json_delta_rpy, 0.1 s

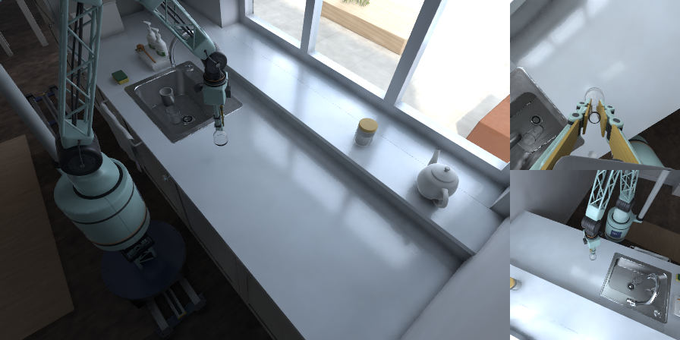R 553 -183 1073, 1 2 -100, -80 -60 -2, 20. Base. Camera -88 -987 2045, 45 42 -79, 68 -74 0

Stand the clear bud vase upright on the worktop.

{"arm": {"position": {"x": -4.3, "y": -24.0, "z": 0.4}, "grip": 0.00}}
